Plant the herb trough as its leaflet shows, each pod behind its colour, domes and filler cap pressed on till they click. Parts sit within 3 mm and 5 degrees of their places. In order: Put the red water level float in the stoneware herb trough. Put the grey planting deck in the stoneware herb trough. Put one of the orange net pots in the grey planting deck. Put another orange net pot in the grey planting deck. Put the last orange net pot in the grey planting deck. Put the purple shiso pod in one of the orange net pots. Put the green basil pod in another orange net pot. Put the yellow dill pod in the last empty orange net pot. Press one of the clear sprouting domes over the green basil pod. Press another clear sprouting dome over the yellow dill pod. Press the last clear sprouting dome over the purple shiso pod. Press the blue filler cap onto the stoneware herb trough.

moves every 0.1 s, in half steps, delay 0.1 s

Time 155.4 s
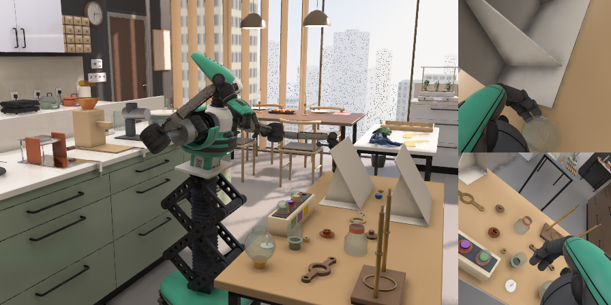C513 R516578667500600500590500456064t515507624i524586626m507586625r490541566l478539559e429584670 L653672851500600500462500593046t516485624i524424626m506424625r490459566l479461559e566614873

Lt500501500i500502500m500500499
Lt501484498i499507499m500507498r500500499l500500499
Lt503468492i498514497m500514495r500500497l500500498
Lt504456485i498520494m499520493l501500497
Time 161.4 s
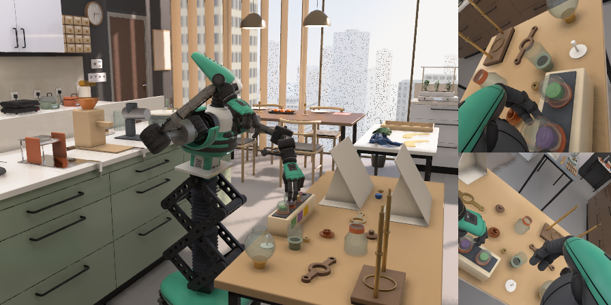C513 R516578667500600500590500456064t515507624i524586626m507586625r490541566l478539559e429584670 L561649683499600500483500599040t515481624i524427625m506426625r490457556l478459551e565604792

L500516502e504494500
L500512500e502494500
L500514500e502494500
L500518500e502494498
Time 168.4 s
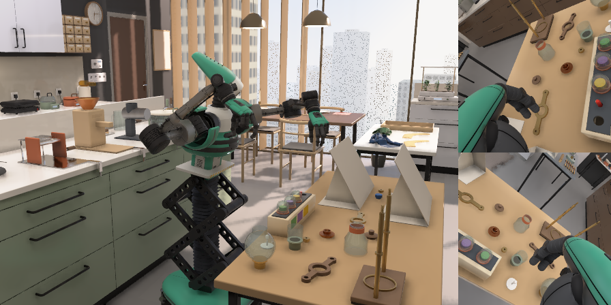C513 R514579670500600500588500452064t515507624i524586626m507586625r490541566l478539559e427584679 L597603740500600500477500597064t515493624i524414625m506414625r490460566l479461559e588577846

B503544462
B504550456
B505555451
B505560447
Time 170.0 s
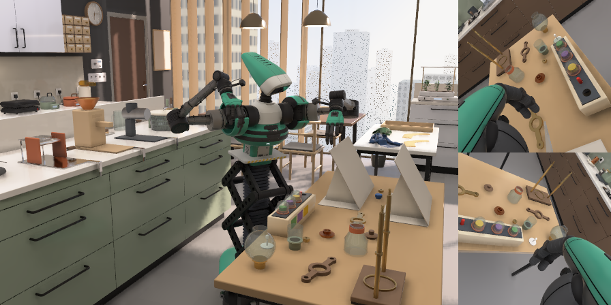C513 R508578738500600500546500411064t515507624i524586626m507586625r490541566l478539559e440584792 L617602750499600500535500593064t515493624i524414625m506414625r490460566l479461559e667577841

B501528476
B501520483
B501511490
hold
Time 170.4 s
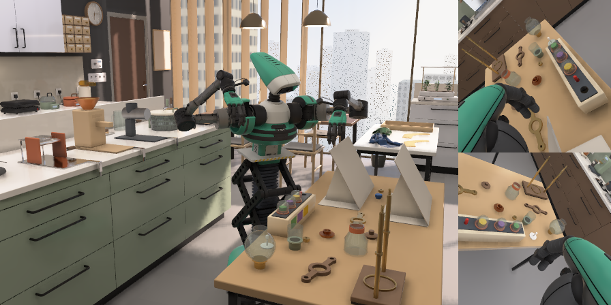C513 R510578744500600500541500409064t515507624i524586626m507586625r490541566l478539559e445584802 L619603750499600500540500592064t515493624i524414625m506414625r490460566l479461559e674577839

hold
hold
hold
hold
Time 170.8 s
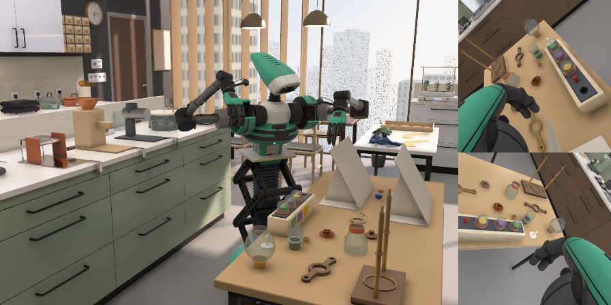C513 R509578743500600500541500409064t515507624i524586626m507586625r490541566l478539559e445584802 L618603749500600500541500591064t515493624i524414625m506414625r490460566l479461559e674577839

hold
hold
hold
hold
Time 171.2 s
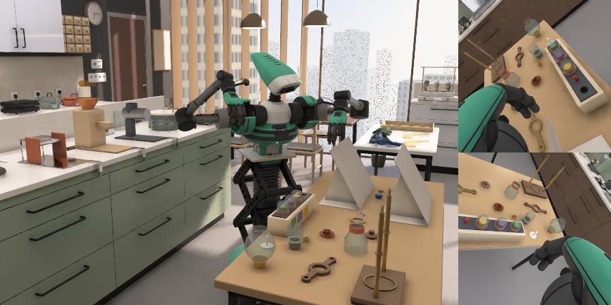C513 R510578744500600500541500409064t515507624i524586626m507586625r490541566l478539559e445584802 L618603749500600500541500591064t515493624i524414625m506414625r490460566l479461559e674577839

hold
L524516508t500497500i500502500m501502500
L550536516500498500500t500494500i500505500m501505500
L574554523500496500500i500505500
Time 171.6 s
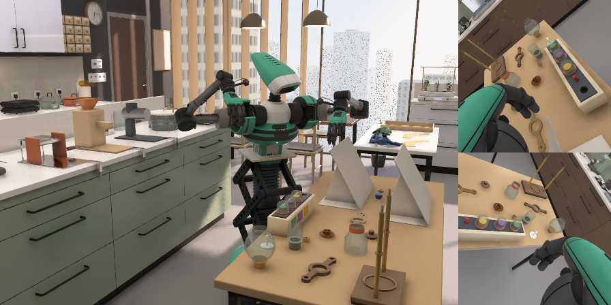C513 R509578743500600500541500409064t515507624i524586626m507586625r490541566l478539559e445584802 L621605750500600500540500591062t515492624i524415625m506414625r490460566l479461559e676579842

L584560527500496500500t500495500i500505500m500505500
L590564529500496500500t500495500i500502500m500502500
L590566529500496500500t501486499i500507500m499506499r500500498l500500498e525524566
L590566529500496500500t500498500i500502500m500501500r500500501l501500500e521520566
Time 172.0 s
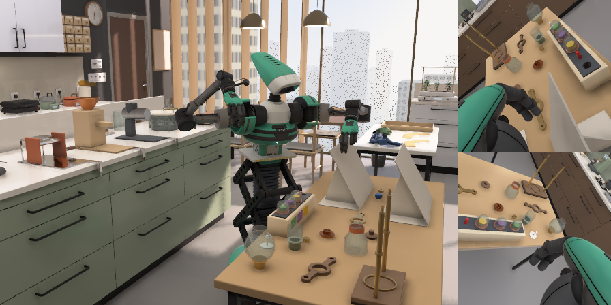C513 R510578744500600500541500409064t515507624i524586626m507586625r490541566l478539559e445584802 L638617756500600499538501593050t515485624i524420625m507420625r490460566l479461559e682586855

L588566529502496500500t500503500i501500500r500500501e515520556
L590566529502496500500i500497500r500500501l500500501e511522552
L590566529e508518550
L588570529500496500500e506516546
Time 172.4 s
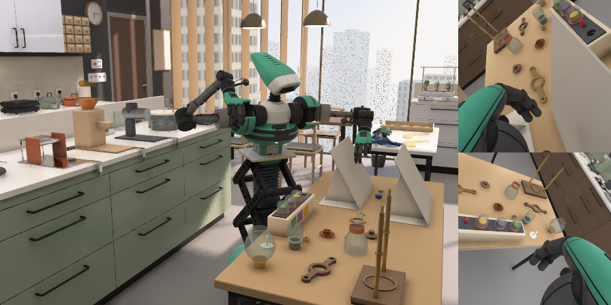C513 R509578744500600500541500409064t515507624i524586626m507586625r490541566l478539559e444584802 L657631762500600500535500594049t515485624i524421625m507421625r490460566l479461559e684590867

L584572527500496500500
L580578525500496500500
L572584523500496500500
L560590519
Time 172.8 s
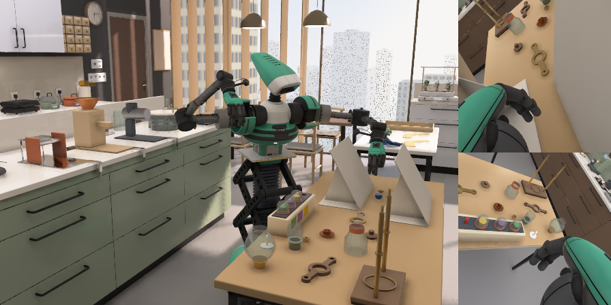C513 R509578744500600500541500409064t515507624i524586626m507586625r490541566l478539559e445584802 L674647767499600500532500595050t515486624i524421625m507421625r490460566l478461559e685594873

L544588514500496498500
L526578508
L512560504
L504534500
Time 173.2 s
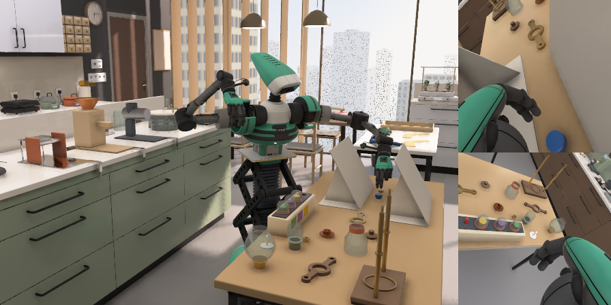C513 R510578744500600500541500409064t515507624i524586626m507586625r490541566l478539559e445584802 L682664770500600500531500595050t515486624i524421625m507421625r490460566l478461559e684598873

hold
hold
hold
hold
L498514502
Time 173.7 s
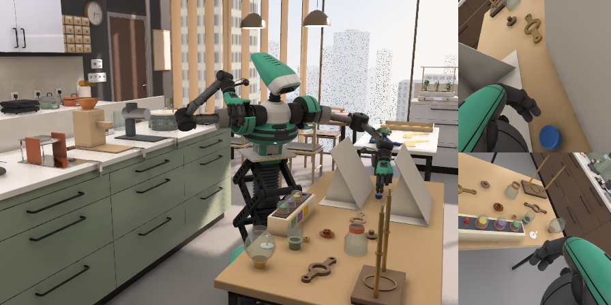C513 R509578744500600500541500409064t515507624i524586626m507586625r490541566l478539559e445584802 L683667770500600500530500595050t515486624i524421625m507421625r490460566l478461559e684599873

L496528504
L496534504e498504496
L500528500
L500516500
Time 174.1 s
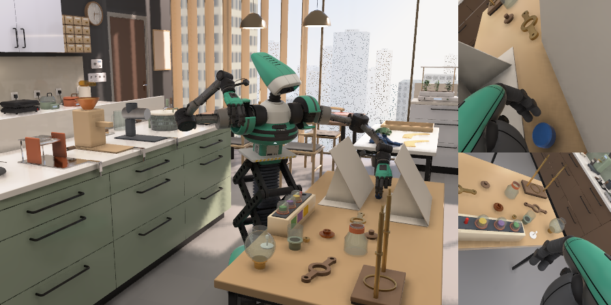C513 R510578744500600500541500409064t515507624i524586626m507586625r490541566l478539559e444584802 L682672771500600500530500595050t515486624i524421625m507421625r490460566l478461559e684600872

hold
hold
Lt500496500i500503500m500503500
Lt500494500i500505500m500505500
Li500505500
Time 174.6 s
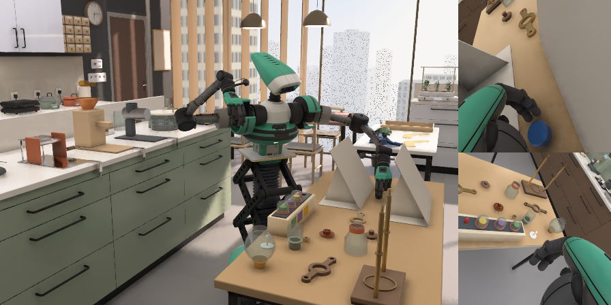C513 R509578744500600500541500409064t515507624i524586626m507586625r490541566l478539559e444584802 L682674771500600500530500595048t515485624i524422625m507422625r490460566l478461559e684600872

Lt500496500i500505500m500505500
Lt500496500i500505500m500505500
Li500505500m500505500
L500500500t500497500i500505500m500505500
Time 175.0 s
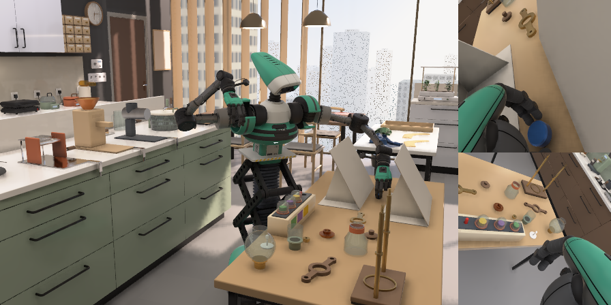C513 R509578744500600500541500409064t515507624i524586626m507586625r490541566l478539559e444584802 L682673771500600500530500595034t515478624i524429625m507429625r490460566l478461559e684600872

Lt500497500i500505500m500505500
Lt500497500i500505500m500505500
Lt500501500i500505500m499500500
Lt500492499i500504499m500503499
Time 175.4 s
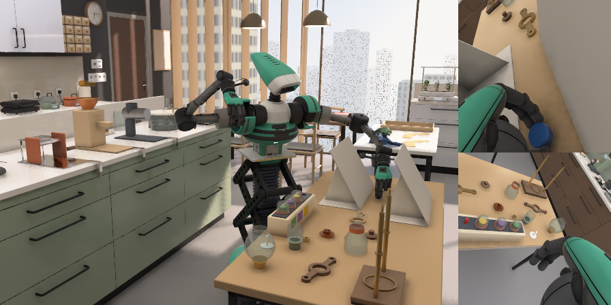C513 R509578744500600500541500409064t515507624i524586626m507586625r490541566l478539559e444584802 L682674770500600500530500595030t515478624i524433626m507433626r490460566l478461559e684600872

Lt502476494i499510497m499510496r500500497l501500498
Lt504462486i498516494m499517493
Lt503471490i498513495m499513494r500500497l501499497
Lt503470490i497516495m500516494r500500497l501500497
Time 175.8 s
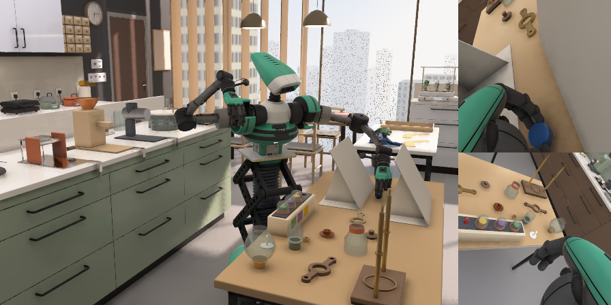C513 R509578744500600500541500409064t515507624i524586626m507586625r490541566l478539559e444584802 L682674771500600500530500595026t516475624i524434625m505434625r490460564l479461558e684600872

Lt502470489i497517494r500500497
Lt502469489r500500497l500500498
Lt502468488i498518494m499517493r500500497l500500498
Lt503467487l500500498
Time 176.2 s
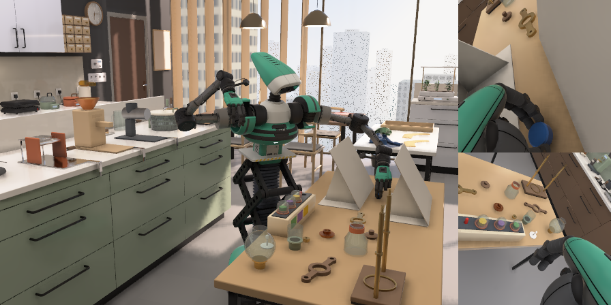C513 R509578744500600500541500409064t515507624i524586626m507586625r490541566l478539559e444584802 L682674770500600500530500595025t516475624i524435625m506434625r490460560l479461554e684600872

L500494500t503466487i497518494r500499497l500499498
L500468500500498502500t503465486i497518494m500517492l500499498
L498438496500494502500i497519493m500518492
L494412486500490500500t503464485r499499499l500499499
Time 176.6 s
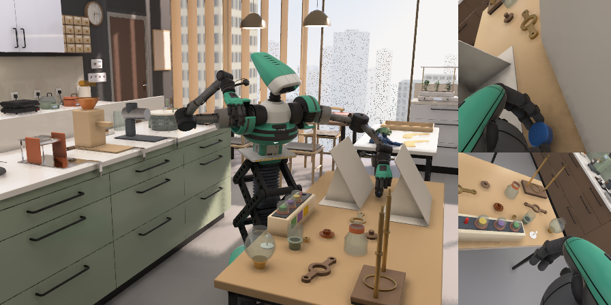C513 R510578744500600500541500409064t515507624i524586626m507586625r490541566l478539559e444584802 L682667770500600500529500596025t516475624i525434625m505434625r490459557l479460552e684598873

L490402474500486500500t503463485i496520493m500519492
L482404450500482500500t503461483i496521492m500520491r500499499l500499499
L471420428500482500500t503460482i496522492r500498499e495482442
L465442410500482500500e489484420
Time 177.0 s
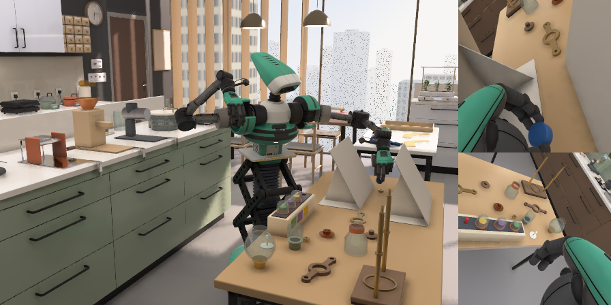C513 R509578744500600500541500409064t515507624i524586626m507586625r490541566l478539559e444584802 L678649761500600500518500598025t516474624i524434625m505435625r490458556l478458551e684594867

L463460400500484500500
L461476396500482500500
L459488394500482498500
L459496392500482498500
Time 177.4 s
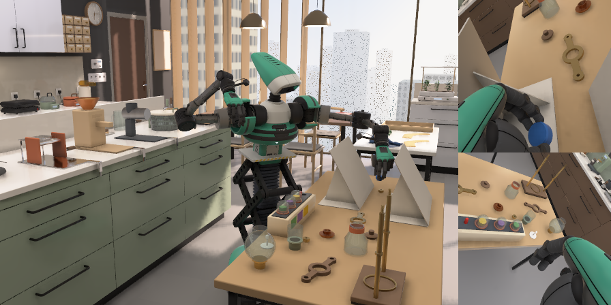C513 R510578744500600500541500409064t515507624i524586626m507586625r490541566l478539559e445584802 L671643740499600501505499600025t516474624i524434625m504435625r490457556l478458551e678593847

L455498392498484498500
L449498397498482498500
L443500403498482498500e421490407
L429500413498482500500e415488415
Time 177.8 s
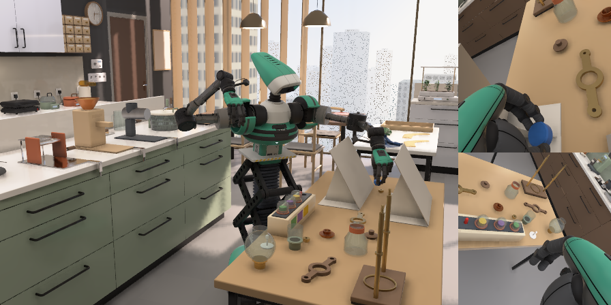C513 R510578743500600500541500409064t515507624i524586626m507586625r490541566l478539559e445584802 L661643718499600501493499600025t516474624i524434625m504435625r490457556l478458551e664592826

L415500425498482498500e413490431
L401500449498482498500e429492449
L392500471498482498500
L388500495498484498500
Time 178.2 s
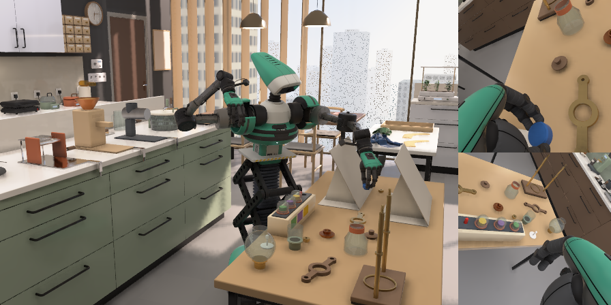C513 R509578743500600500541500409064t515507624i524586626m507586625r490541566l478539559e445584802 L641643707500600500480500598025t516474624i524434625m504435625r490457556l478458551e649590814

L388500515498484500500
L390500529498482500500
L392500535500482500500e486488492
L390500539500482500500e478486488
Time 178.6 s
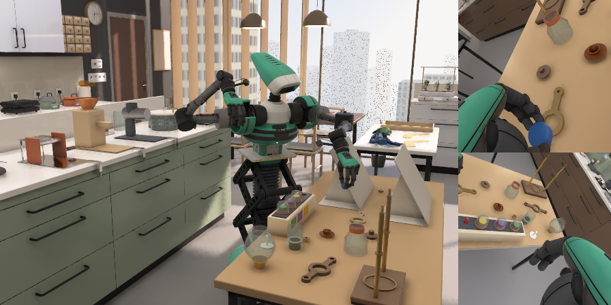C513 R510578744500600500541500409064t515507624i524586626m507586625r490541566l478539559e445584802 L618643711500600499469500595025t516474624i524434625m504435625r490457556l478458551e646589813

L390498539500482500500
L392500541500482500500
L392502539502484500500t502461482
L398512537502484500500
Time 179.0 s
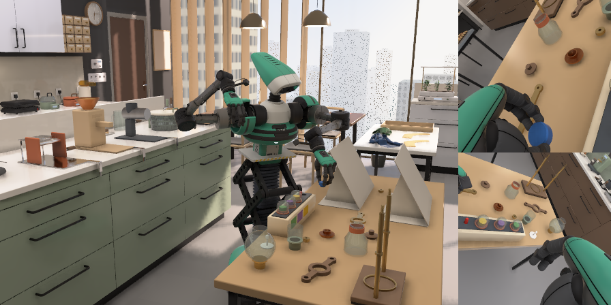C513 R509578744500600500541500409064t515507624i524586626m507586625r490541566l478539559e445584802 L596643720500600499457501590025t516474624i524434625m504434625r490457556l478458551e639588809

L408522533500484500500e448524485
L440538525500488500500e462534490
L470544512
L492530504502498502500
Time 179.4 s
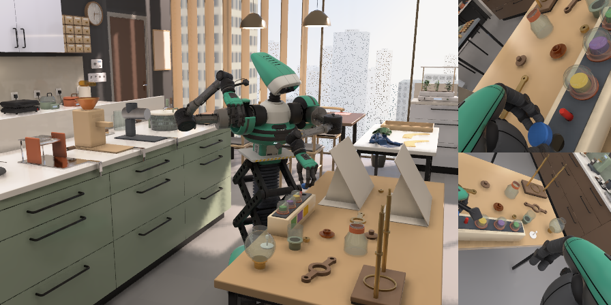C513 R509578744500600500541500409064t515507624i524586626m507586625r490541566l478539559e445584802 L582650725500600500450501586025t515474624i524434625m504434625r490457556l478458551e631593807

L498512500
hold
hold
L500506502
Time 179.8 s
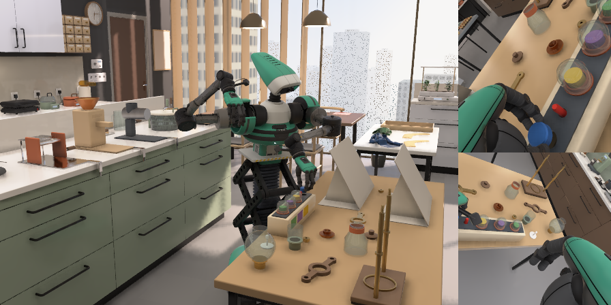C513 R509578744500600500541500409064t515507624i524586626m507586625r490541566l478539559e445584802 L582651725499600500449499586025t515474624i524434625m504434625r490457556l478458551e630594807

L500512502
L500518502
L500518502
L500518502e496522502
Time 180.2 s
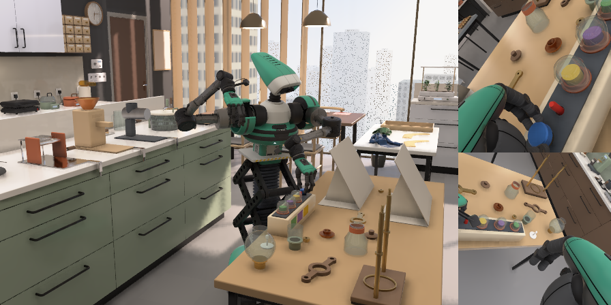C513 R509578744500600500541500409064t515507624i524586626m507586625r490541566l478539559e445584802 L582655725499600500449499586025t515474624i524434625m504434625r490457556l478458551e630596807

L500514500e494526502
L500514500
L500516502
L500520500
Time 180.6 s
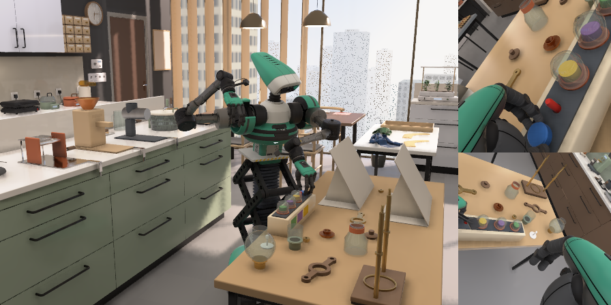C513 R509578744500600500541500409064t515507624i524586626m507586625r490541566l478539559e445584802 L582656725499600500449500586025t514474624i524435625m504434625r490457556l478458551e629599808

L500524500
L502526500
L502528502t506460483i497521492
hold
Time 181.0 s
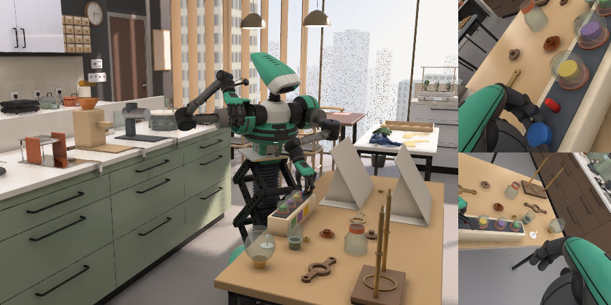C513 R509578744500600500541500409064t515507624i524586626m507586625r490541566l478539559e445584802 L582656725499600499450500586025t514474624i524435625m504434625r490457556l478458551e629599808

hold
L500522500
L500514500502498498500
L500500502
L500486502
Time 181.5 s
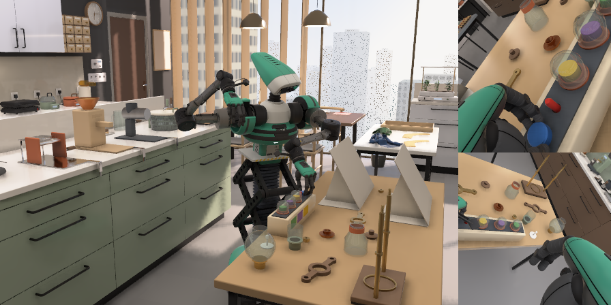C513 R509578744500600500541500409064t515507624i524586626m507586625r490541566l478539559e445584802 L582656725500600500449500586025t515474624i524435625m504434625r490457556l478458551e629599808

L500484502
hold
hold
L500498500
